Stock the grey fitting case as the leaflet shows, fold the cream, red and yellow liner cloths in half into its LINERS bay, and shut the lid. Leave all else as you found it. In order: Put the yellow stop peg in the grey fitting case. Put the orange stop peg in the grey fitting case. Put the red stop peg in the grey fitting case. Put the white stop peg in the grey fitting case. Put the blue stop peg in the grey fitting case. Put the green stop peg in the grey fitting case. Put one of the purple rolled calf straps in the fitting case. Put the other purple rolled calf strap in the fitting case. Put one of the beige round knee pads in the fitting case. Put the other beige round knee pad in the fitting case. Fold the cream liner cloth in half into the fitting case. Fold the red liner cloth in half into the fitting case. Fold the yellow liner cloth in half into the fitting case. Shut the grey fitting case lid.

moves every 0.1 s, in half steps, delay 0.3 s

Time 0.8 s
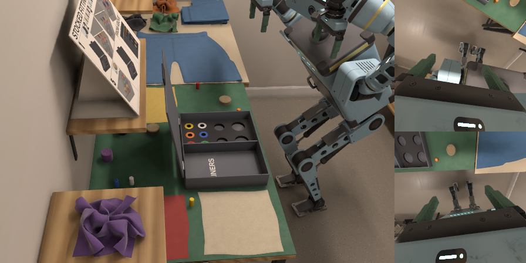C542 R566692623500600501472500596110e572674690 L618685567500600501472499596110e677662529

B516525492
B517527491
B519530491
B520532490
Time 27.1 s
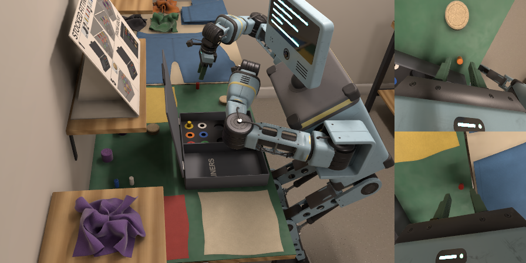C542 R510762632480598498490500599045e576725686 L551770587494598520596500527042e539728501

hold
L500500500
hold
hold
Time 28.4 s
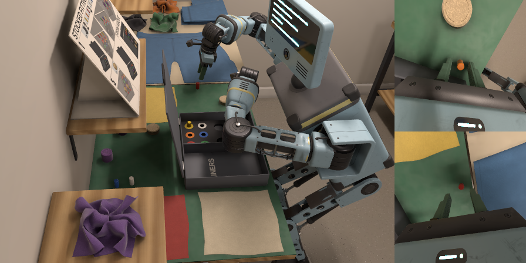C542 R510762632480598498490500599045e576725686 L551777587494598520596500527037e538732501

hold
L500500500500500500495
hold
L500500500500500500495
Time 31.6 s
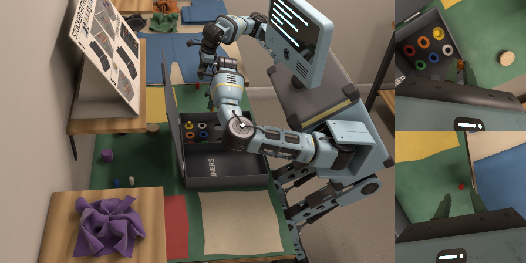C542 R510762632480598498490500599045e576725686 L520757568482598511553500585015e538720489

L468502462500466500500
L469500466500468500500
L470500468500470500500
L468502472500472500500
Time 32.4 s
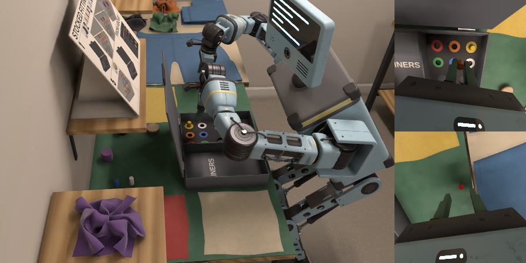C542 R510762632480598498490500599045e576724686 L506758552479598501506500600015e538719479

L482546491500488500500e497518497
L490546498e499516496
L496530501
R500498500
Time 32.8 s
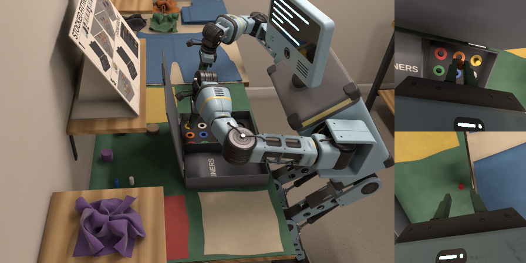C542 R510762632479598498490500599045e576724686 L500765548479598498490500600015e537722478

hold
hold
hold
L500502500
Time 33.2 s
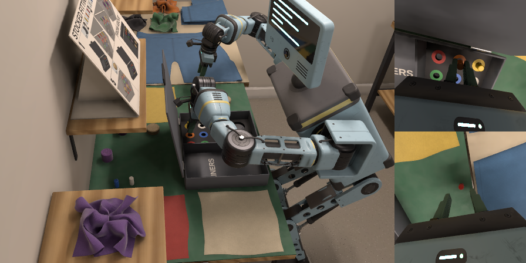C542 R510762632480598498490500599045e576724686 L499770548479598498490500599015e537725478

L502506499
L503510500
L501510502
L500510500
L500512500
L500512500
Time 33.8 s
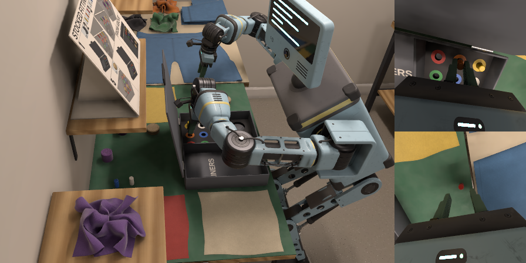C542 R510762632480598498490500599045e576724686 L499771548479598498490500599015e537726478

L500512500
L500510500
L500506500
L500504500
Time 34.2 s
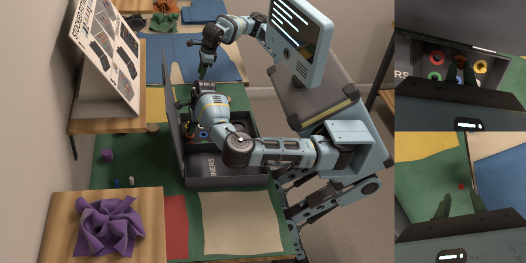C542 R510762632480598498490500599045e576724686 L499774548479598498490500599015e537727478

hold
hold
L500500500500500500511
hold
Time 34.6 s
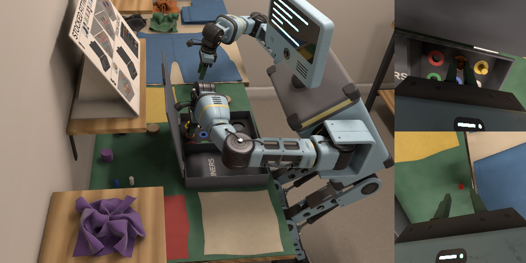C542 R510762632480598498490500599045e576724686 L499775548479598498490500599015e537728478

hold
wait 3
R497502500 L500478500500500500519
R497504500 L502458499
R497504500 L506450498500502500500
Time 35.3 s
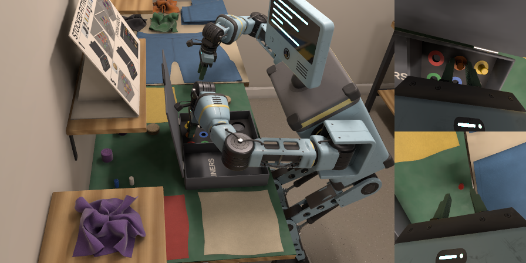C542 R510762632480598498490500599045e576724686 L499775548479598498490500599026e537728478

R497504500 L510454494500504500500
R496506501 L523456484500506503500
R496506501 L532460473500506503500
R497506500 L529472466500508503500e508480457
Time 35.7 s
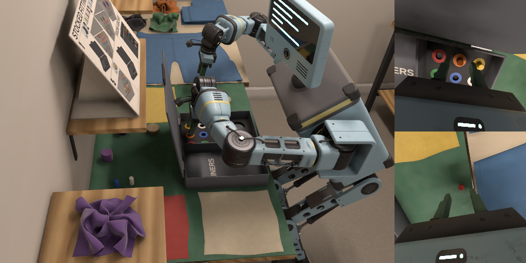C542 R510763632479598498490500599045e576724686 L500768548479598498490500600045e537724478

R497506500 L521488459500510503500
R496506501 L514494452500512503500
R494506499 L514496444501514504500
R496508498 L515498433501516504500
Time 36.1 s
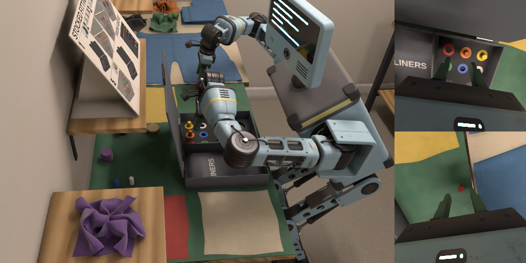C542 R509764633480598498490500599045e575725686 L505760543477597499496500600045e539720470

R497508500 L514498426501516504500
R496508501 L513498416501516504500
R496508501 L515500409499516506500e547508406
R497508500 L514500402499518506500e557506406
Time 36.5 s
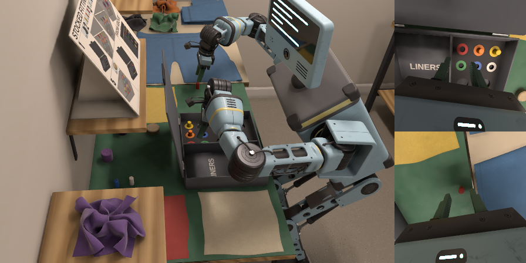C542 R508765633480598498490500599045e575725686 L509759531474596503506499600045e542721456

R498508501 L515498396499518506500e567514405
R498510501 L514498395501518504500e575518409
R497510500 L512500396501518504500e583512415
R499510498 L511500397499520506500
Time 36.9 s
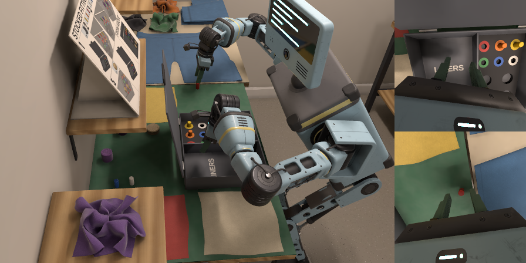C542 R507767633480598498490500599045e575726686 L512759511470595507519499598045e552723436

R500508500 L509498401501520507500
R500510500 L507500408502520506500
R500510500 L498502413504524507500
R500510500 L478502414505526509500
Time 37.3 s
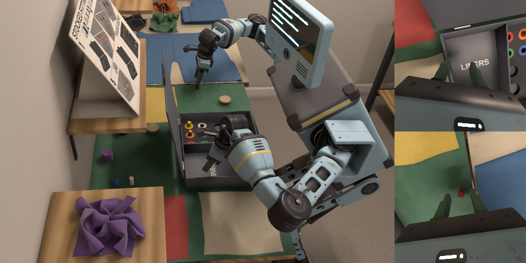C542 R507769633480598497490500599045e575726686 L515758488467594512533499594045e571727417

R500510500 L462504414505528509500
R500510500 L448506426505528509500
R500510500 L440506441506526510500
R498508501 L439504465505524509500e482502507
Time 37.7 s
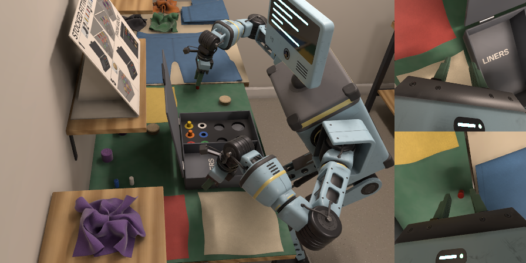C542 R507771633479598498490500599045e575727686 L514758468464591522549499587045e588730407

R500508500 L442504483504520507500
R500508500 L444502495504516507500
R500508500 L445504499504514505500
R500506500 L443504501503514503500
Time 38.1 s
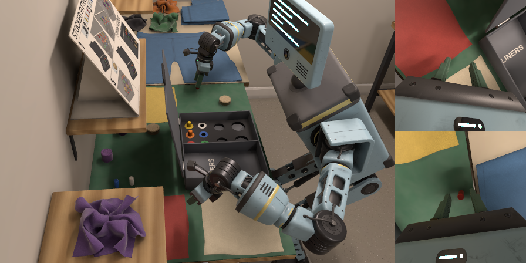C542 R507773633480598498490500599045e575727686 L502759455464587533566499575045e589732406

R500506500 L443504503503512503500
R500506500 L445502506504510505500
R500506500 L447502508504510505500
R500504500 L445502509503510503500
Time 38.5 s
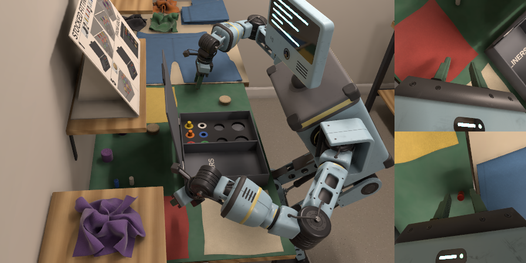C542 R507775633480598498490500599045e575727686 L489760454465585540574499567045e580734411

R500504500 L448504512503510503500
L468502508
hold
L500498497
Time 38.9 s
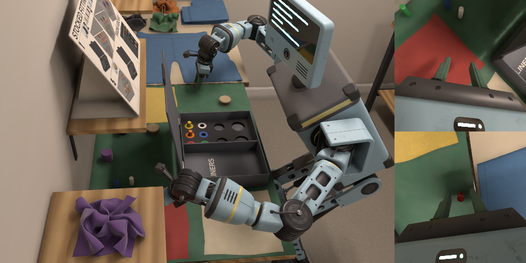C542 R507776633480598498490500599045e575728686 L477761456466582545580499560045e569735418

hold
hold
R498500501500500500495
hold
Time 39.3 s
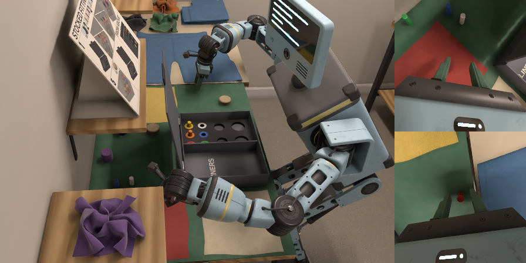C542 R507777633480598498490500599045e575728686 L473761457466582547581500558045e565735421

hold
R500500500500500500495
hold
R500500500500500500495
hold
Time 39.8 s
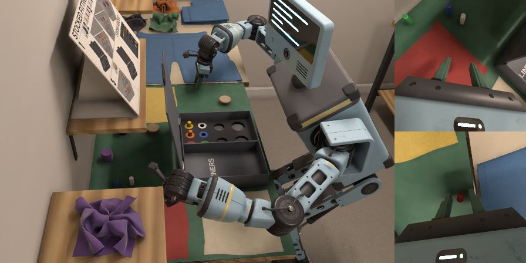C542 R506777633480598498490500599040e575728686 L473761457466582547581500558045e566735421

R500500500500500500495
hold
R500500500500500500495
hold
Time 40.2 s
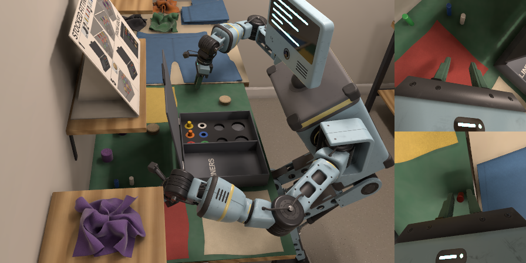C542 R506777633480598498490500599030e575728686 L473761457466582547581500558045e566735421

R500500500500500500495
hold
R500500500500500500495
hold
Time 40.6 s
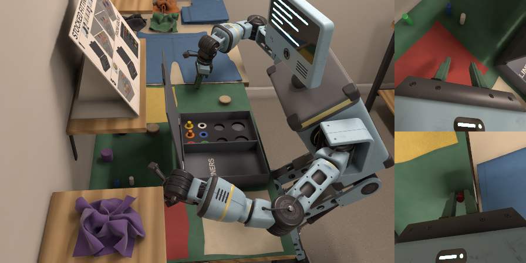C542 R506777633480598498490500599020e575728686 L473761457466582547581500559045e566735421

R500500500500500500495
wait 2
R502476499e497488500
R500452497e495482497
R498448494e492484494
R497456490e488486492 L500502500
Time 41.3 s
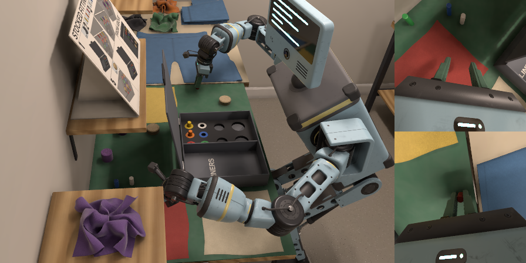C542 R507776633480598498490500599015e575728686 L473761457466582547581500559045e566735421

R496462480
R499464467
R502466446
R502468428
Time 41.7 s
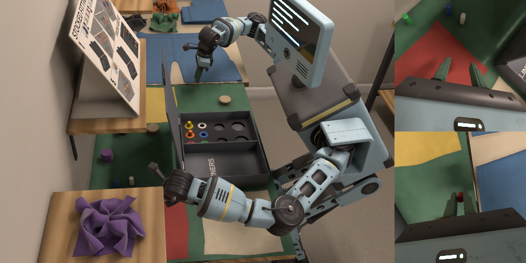C542 R506765631480598498490500599015e573724685 L473761457466582547581500558045e566735421

R501472411
R502476399e436468452
R502486397e435468444
R501492398e437468438
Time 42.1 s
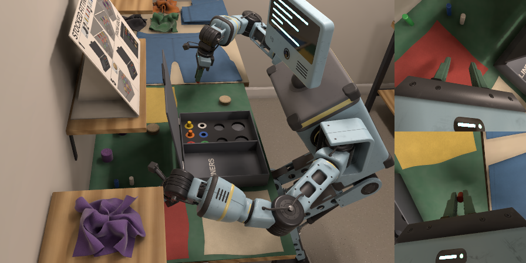C542 R506758618479598498490500599015e566720681 L473761457466582547581500559045e565735421

R501498398 Le503492497
R498500398
R497500396
R497502396
